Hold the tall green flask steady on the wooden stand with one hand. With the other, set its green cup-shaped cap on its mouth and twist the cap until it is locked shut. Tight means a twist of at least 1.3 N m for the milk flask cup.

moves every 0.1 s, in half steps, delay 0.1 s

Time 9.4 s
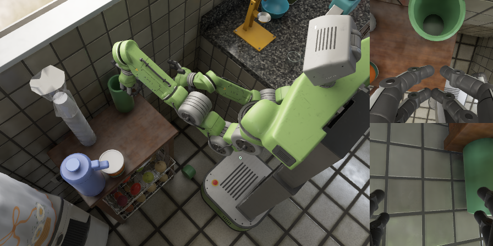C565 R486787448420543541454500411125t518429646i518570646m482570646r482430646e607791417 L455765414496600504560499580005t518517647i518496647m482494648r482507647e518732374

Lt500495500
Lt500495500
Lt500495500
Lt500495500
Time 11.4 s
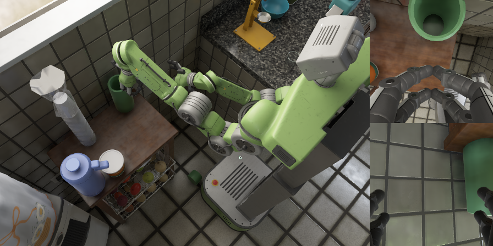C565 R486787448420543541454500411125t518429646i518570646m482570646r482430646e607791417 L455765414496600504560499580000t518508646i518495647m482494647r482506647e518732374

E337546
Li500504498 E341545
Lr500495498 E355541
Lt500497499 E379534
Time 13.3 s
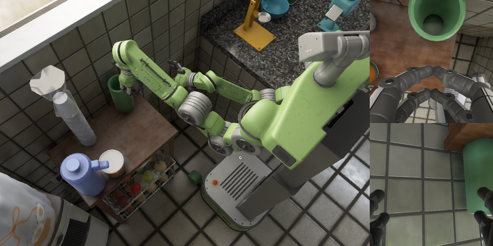C565 R486787448420543541454500411125t518429646i518570646m482570646r482430646e607791417 L455765414496600504560499580000t518508646i518496646m482494646r482506646e518732374

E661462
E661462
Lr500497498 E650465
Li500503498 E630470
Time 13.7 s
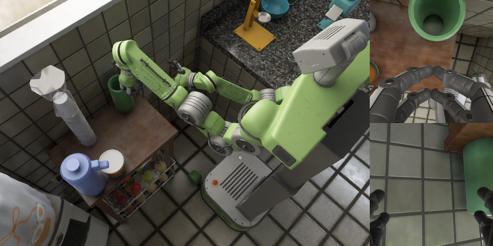C565 R486787448420543541454500411125t518429646i518570646m482570646r482430646e607791417 L455765414496600504560499580000t518508646i518496646m482493646r482506646e518732374

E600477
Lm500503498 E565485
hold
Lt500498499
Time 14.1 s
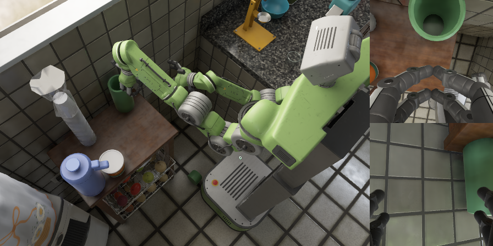C565 R486787448420543541454500411125t518429646i518570646m482570646r482430646e607791417 L455765414496600504560499580000t518508646i518495646m482494646r482507646e518732374

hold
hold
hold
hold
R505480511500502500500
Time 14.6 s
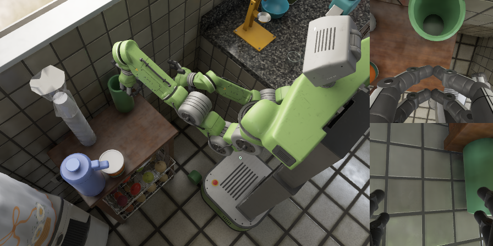C565 R486787448420543541454500411125t518429646i518570646m482570646r482430646e607791417 L455765414496600504560499580000t518508646i518495646m482493646r482506645e518732374

R509458524499502498500 L506500500t500506502i500495502m500495502r500505502
R514430542498504499500 L518512505507502494500t500529504i500469505m500469505r500531505
R517412551497506497500 L532528512513504486500t500545503i500446503m500448503r500552503
R519398559497508497500 L553550518521506477500t500547499i500447499m500447499r500553499e515536481
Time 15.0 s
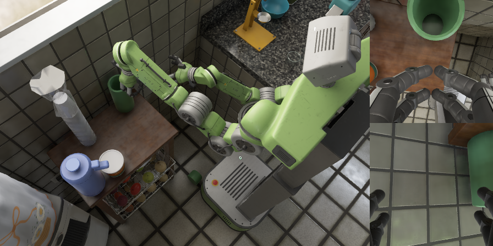C565 R487777454421544543452500412125t518429646i518570646m482570646r482430646e602787419 L457767415499600507561495579026t518524649i518482650m482480649r482520649e519734373

R520394563497508497500 L571564523529508471500t500531496m500465496r500535496e521552477
R520394563499508496500 L582574526532510466500m500485496r500516496e523564473
R520394563498508494500 L588574525533510463500t500504499i500495498r500505498e526564474
R521396560498510494500 L592574524533510463500r500501499e528566473
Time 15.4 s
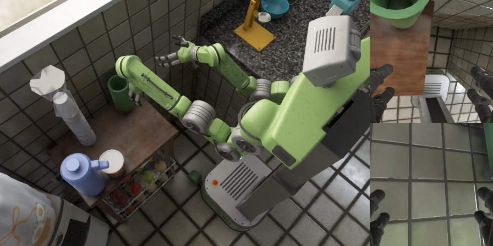C565 R491756467425547546448500415125t518429646i518570646m482570646r482430646e593776425 L471780420520595525562468572109t518563646i518438647m482437647r482564647e525746368

R521400559497508497500 L594572523533510463500r500499500
R518422547498506499500 L597572520533508463500m500501500
R512444534499506498500 L599570518534506465500
R507468519 L598568516534506467500
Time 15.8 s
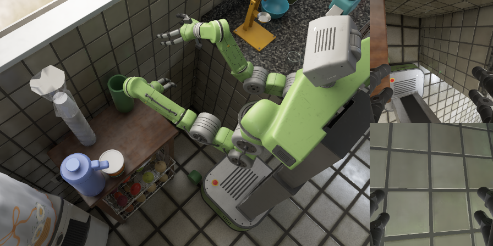C565 R494740477428550548444500417125t518429646i518570646m482570646r482430646e587767431 L488793425541581541555442560110t518563647i518437647m482436647r482563647e531755364

L594562515533506470500t500499500i500501500m500501500r500499500
L576550512526504476500
L556536507518502484500
L530518504510500491500
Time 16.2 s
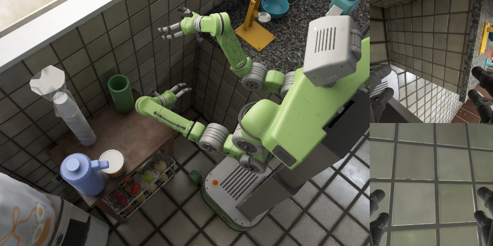C565 R494736479429550550443500418125t518429646i518570646m482570646r482430646e585763432 L508805428558559556542419541108t518562647i518438647m482438647r482562647e541767358

L513506501
hold
hold
hold
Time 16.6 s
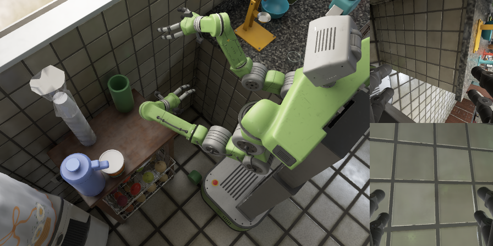C565 R494736479429550550443500418125t518429646i518570646m482570646r482430646e585764432 L510807429560556558540417539108t518562647i518438647m482438647r482562647e542767358

hold
L502500499
L500500500
R502500499
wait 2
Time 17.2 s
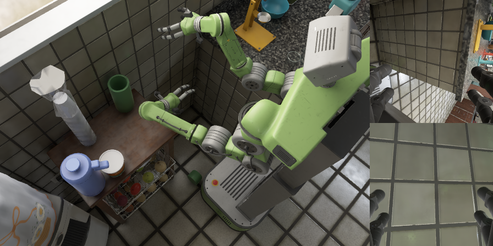C565 R494736479429550550443500418125t518429646i518570646m482570646r482430646e585764432 L510807429560556558540417539108t518562647i518438647m482438647r482562647e542767358

L512518497498512509500
L521540494495524518500
L533568493491542526500
L540588488487554533500
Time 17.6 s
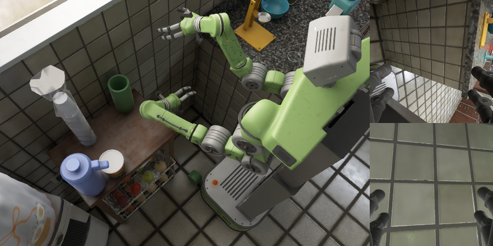C565 R494736479429550550443500418125t518429646i518570646m482570646r482430646e585764432 L512813428561562550551422536108t518562647i518438647m482438647r482562647e542769360

L546604485485562535500
L545608481485566534500
L541608478484566532500
L540608472485566529500
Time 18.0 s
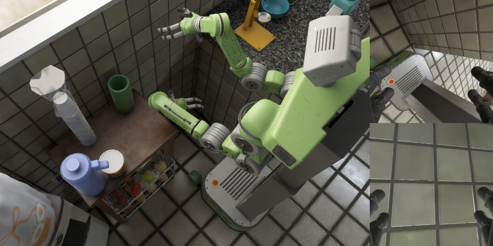C565 R494736479429550550442500418125t518429646i518570646m482570646r482430646e585764432 L521835424559579515578439513108t518562647i518438647m482438647r482562647e543776366

L539608468485566527500
L538610466486566523500
L536608465486566523500
L535608461485566521500
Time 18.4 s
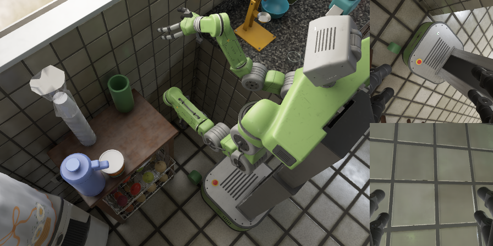C565 R494736479429550550442500418125t518429646i518570646m482570646r482430646e585764432 L527855417546588485586452484108t518562647i518438647m482438647r482562647e547783368

L533606462487566520500
L531600462489562520500
L524580468492550517500
L518558474495536512500
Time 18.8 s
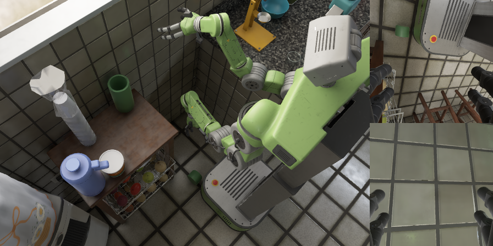C565 R494736480429550550442500418125t518429646i518570646m482570646r482430646e585764432 L534879408517589458575461446108t518562647i518438647m482438647r482562647e554794370

L511530487500520506500
hold
Le504526491
hold
